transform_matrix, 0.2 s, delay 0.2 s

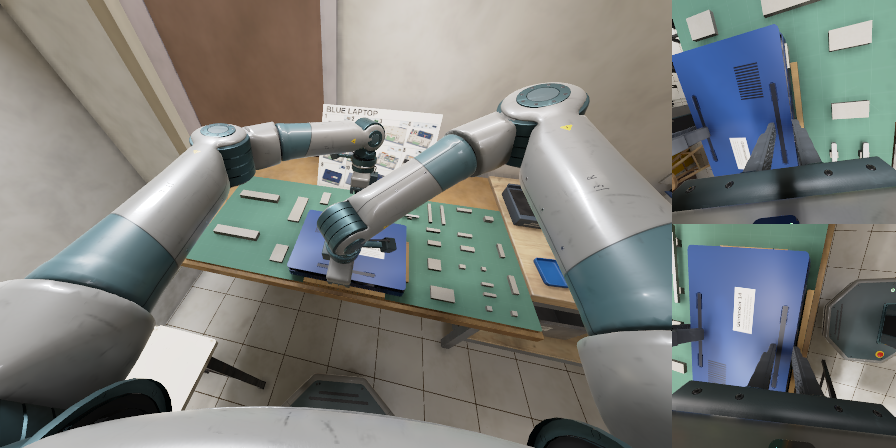R 428 3 63, 22 -3 -97, -97 13 -22, 30. L 625 -24 65, -23 4 -97, 96 -13 -23, 31. Base. Camera 134 5 601, 65 5 -76, 8 -100 0
right matrix: -0.135 -0.966 0.222 0.428 -0.991 0.132 -0.029 0.003 -0.002 -0.223 -0.975 0.063; gripper: 0.030
left matrix: 0.136 0.965 -0.226 0.625 0.991 -0.131 0.038 -0.024 0.007 -0.229 -0.973 0.065; gripper: 0.031
base: 0.000 0.000 0.000

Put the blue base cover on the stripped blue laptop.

right matrix: -0.141 -0.961 0.239 0.432 -0.990 0.138 -0.033 0.001 -0.002 -0.241 -0.971 0.058; gripper: 0.029
left matrix: 0.145 0.959 -0.243 0.620 0.989 -0.139 0.039 -0.027 0.004 -0.246 -0.969 0.058; gripper: 0.030
